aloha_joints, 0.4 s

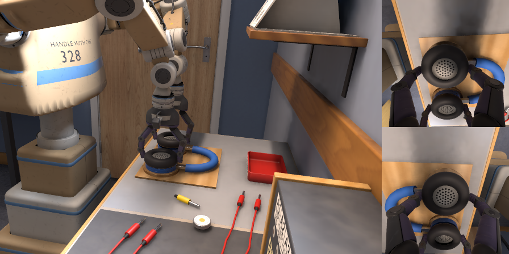R joints 111 -6 -128 94 -49 15 9, 367 -67 42, 0 0 -100, -100 0 0, 91, tips 0 -54 146, 0 54 147. L joints 104 -2 -117 92 -63 11 4, 366 68 46, 0 0 -100, 100 1 0, 90, tips 0 53 146, 0 -54 147. Torso joints 442. Base. Camera 557 -835 419, -14 93 -34, 98 17 6
[1.817, -0.027, -2.035, 1.609, -1.094, 0.188, 0.068, 0.72, 0.000, 0.053, 0.146, 0.000, -0.054, 0.147, 1.933, -0.103, -2.234, 1.643, -0.859, 0.269, 0.165, 0.72, 0.000, -0.054, 0.146, 0.000, 0.054, 0.147, 0.442, 0.000, 0.000, 0.000]

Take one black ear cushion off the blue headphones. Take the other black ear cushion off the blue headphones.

[1.894, 0.047, -2.053, 1.617, -1.090, 0.260, -0.001, 0.60, 0.000, 0.015, 0.141, 0.000, 0.002, 0.133, 2.023, 0.023, -2.213, 1.784, -0.881, 0.276, 0.152, 0.60, 0.000, -0.015, 0.140, 0.000, -0.003, 0.133, 0.441, 0.000, 0.000, 0.000]
